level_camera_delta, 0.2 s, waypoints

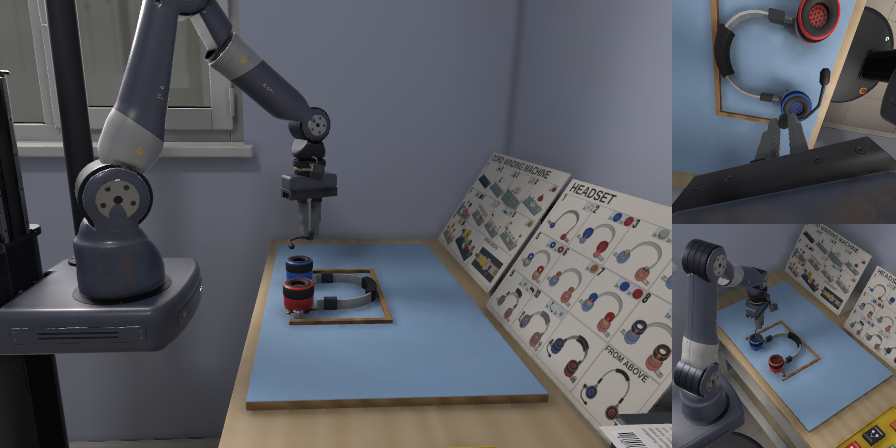R -54 273 1004, 0 100 -1, -86 0 -51, 14. Base. Camera 409, 0 25 97, 100 -1 0

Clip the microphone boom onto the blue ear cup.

R478517537500525500492 B500500500
